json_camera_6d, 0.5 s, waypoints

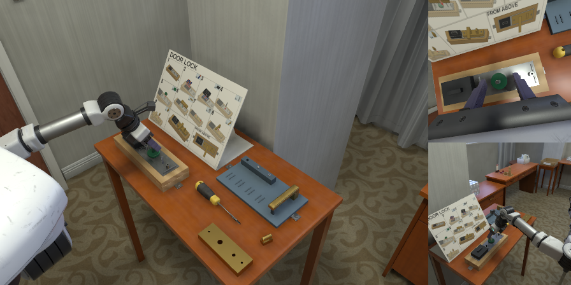R -209 1 1165, 38 47 80, 64 49 -59, 57. Base. Camera 865, -4 -76 -65
{"arm": {"position": [-0.209, 0.001, 1.165], "rotation": [0.672, -0.732, 0.115, 0.638, 0.494, -0.590], "gripper": 0.057}, "base": [0.000, 0.000, 0.000]}

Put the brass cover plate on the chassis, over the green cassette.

{"arm": {"position": [-0.129, 0.069, 1.068], "rotation": [0.943, -0.321, -0.088, 0.192, 0.741, -0.643], "gripper": 0.057}, "base": [0.000, 0.000, 0.000]}
